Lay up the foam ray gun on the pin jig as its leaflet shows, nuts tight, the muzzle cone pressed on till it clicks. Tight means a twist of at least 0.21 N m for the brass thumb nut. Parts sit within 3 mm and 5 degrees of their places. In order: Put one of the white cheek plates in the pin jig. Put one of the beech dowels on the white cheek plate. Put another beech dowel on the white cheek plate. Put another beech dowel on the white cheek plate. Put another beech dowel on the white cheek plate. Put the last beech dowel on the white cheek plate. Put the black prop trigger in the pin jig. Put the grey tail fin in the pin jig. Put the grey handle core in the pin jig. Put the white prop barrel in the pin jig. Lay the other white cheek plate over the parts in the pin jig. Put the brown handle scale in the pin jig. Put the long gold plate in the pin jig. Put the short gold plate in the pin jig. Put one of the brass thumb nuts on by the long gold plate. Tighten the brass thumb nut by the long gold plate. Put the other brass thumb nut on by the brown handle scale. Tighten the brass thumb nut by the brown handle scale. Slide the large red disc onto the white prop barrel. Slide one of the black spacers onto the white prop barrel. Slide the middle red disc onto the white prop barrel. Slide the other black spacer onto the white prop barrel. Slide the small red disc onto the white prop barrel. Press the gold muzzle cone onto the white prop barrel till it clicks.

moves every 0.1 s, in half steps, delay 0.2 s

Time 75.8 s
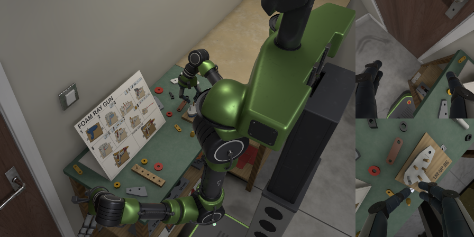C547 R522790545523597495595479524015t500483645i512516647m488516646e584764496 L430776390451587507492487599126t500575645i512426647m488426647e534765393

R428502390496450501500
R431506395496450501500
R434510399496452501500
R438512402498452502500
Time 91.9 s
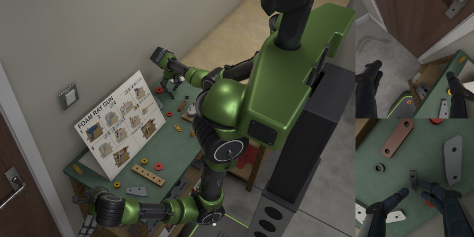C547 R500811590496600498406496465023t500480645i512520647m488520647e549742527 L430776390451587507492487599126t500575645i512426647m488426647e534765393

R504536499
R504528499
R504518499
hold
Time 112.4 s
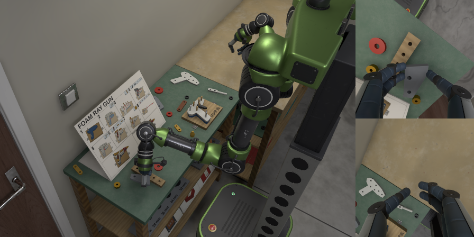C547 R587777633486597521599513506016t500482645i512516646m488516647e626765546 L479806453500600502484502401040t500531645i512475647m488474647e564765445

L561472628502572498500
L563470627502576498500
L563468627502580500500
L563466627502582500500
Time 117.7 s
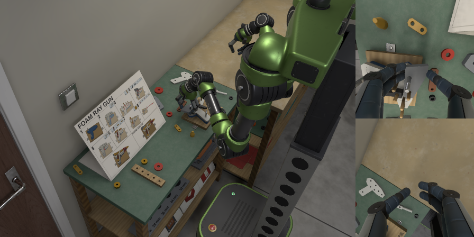C547 R588777633486597521599513506016t500482645i512516646m488516647e626765546 L521806549502600500415502552044t500533645i512473647m488472647e562764459

Lt500502500
Lt500501500i500498500m500498500
Lt500498500i500498500m500498500
L501492496i500498500m500498500
L501480496m500498500
L500466498m500499500
L500454498
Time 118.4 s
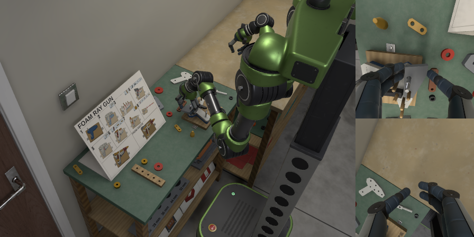C547 R587777633486597521599513506016t500482645i512516646m488516647e626765546 L521805549502600500415502552046t500533645i512470646m488470647e562764459

L500458498i500497500m500498500
L500472498t500501500
Li500498500
hold
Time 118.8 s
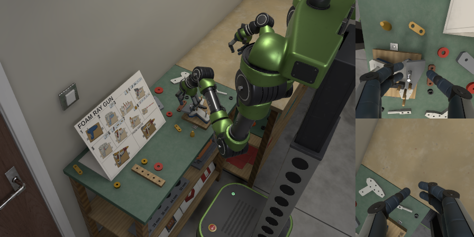C547 R587777633486597521599513506016t500482645i512516646m488516647e626765546 L521799549502600500415502552048t500533645i512468646m488468647e562763461

hold
R473506481500496498500t500496500i500505500m500504500 L493480483502494502500
R444514462499492496500t500487500i500513500m500513500 L484462463502486502500
R413524442497490493500t500485500i500515500m500515500 L464456427503478505500
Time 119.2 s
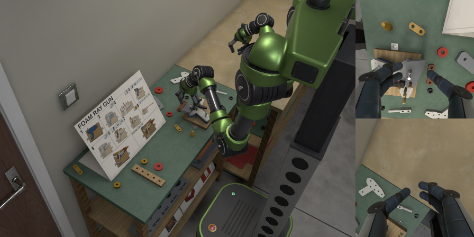C547 R587777632486597521599513506018t500482645i512517646m488517647e626765546 L521798549502600500414502551049t500534645i512468646m488468647e562763461

R393530428495488495500 L449462398505472505500
R384532421495486495500 L439472376505468507500
R380536418495486495500 L436476369505464507500
R380536420495486495500 L434478367505462507500
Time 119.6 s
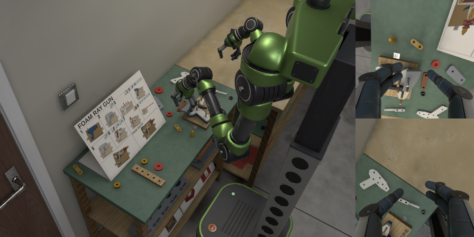C547 R570782622489598518599509513047t500467645i512531646m488531647e625765542 L513791534499600503407498538049t500534645i512468646m488468647e564765452

R380538422495486495500 L434480367505460507500
R378538422493484495500 L434482367505460509500
R378538420493482493500 L434482367505458509500
R378538420493482493500 L434480367505454509500
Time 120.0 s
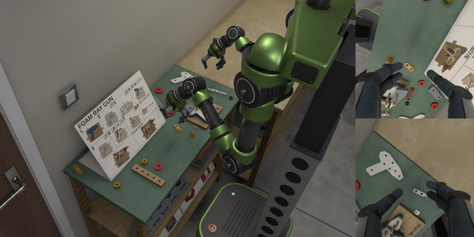C547 R549789608492599514598505521048t500467645i512532646m488532647e623765542 L501787512494600506401493516049t500534645i512468646m488468647e570765441

R378536420493482495500 L434480369505454509500
R378536422493482495500 L434478369504454511500
R380536422493482495500 L434478369504454511500
R380536422493484495500 L434478369505454509500
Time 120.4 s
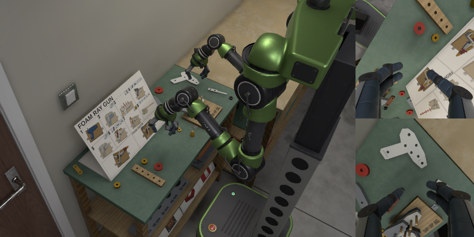C547 R528796595495599509595502531048t500467645i512532646m488532647e614764546 L490784489488599507401489489049t500534645i512468646m488468647e576765437

R378536422493484495500 L434478369505458509500
R378536422493486495500 L434480369505460509500
R379536424495486495500 L434480369503462509500
R391534428494488497500 L435480373503464509500
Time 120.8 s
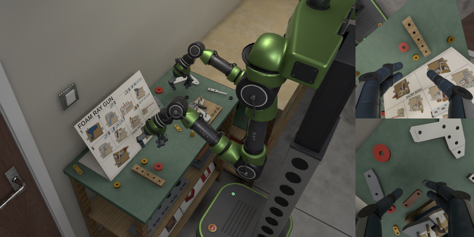C547 R507802581499600505592499540048t500467645i512532646m488532647e601761549 L478781467481598507408485464049t500534645i512468646m488468647e577765440

R404530436494490497500 L438482379503468507500
R423530450494490497500 L447486395503470507500
R441526463496492499500 L458488415503472507500
R465518478498494500500 L475492447501480504500
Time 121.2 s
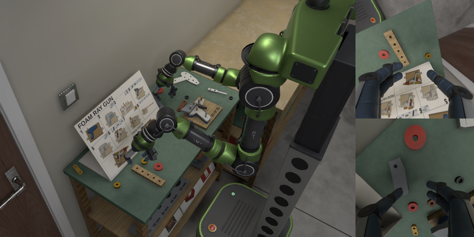C547 R489808570502600502589497546048t500467645i512532646m488532647e586755550 L467778446477597505418483446049t500534645i512468646m488468647e572765443

L488494474
hold
hold
R502498500
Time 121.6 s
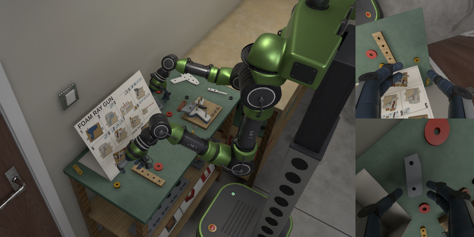C547 R485811567503600501588497548048t500467645i512532646m488532647e582752550 L464777439475597504423482439049t500534645i512468646m488468647e568765443

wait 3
L502498502
R504500503
hold
L504498501
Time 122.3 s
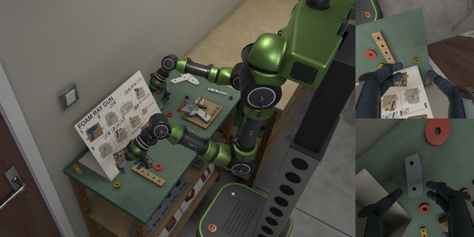C547 R485811567503600501588497548048t500467645i512532646m488532647e582752550 L464777439475597504423482439049t500534645i512468646m488468647e568765443

R502498500
hold
hold
R502514500
R502530502500500502500
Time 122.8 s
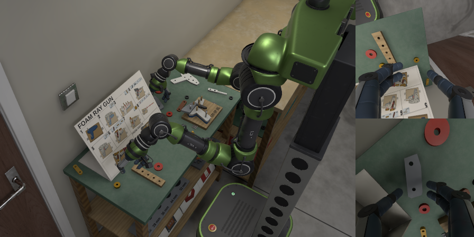C547 R485811567503600501588497548048t500467645i512532646m488532647e582752550 L464777440475597504423482439049t500534645i512468646m488468647e568765443

R502536502
R502530500
R502518500
hold
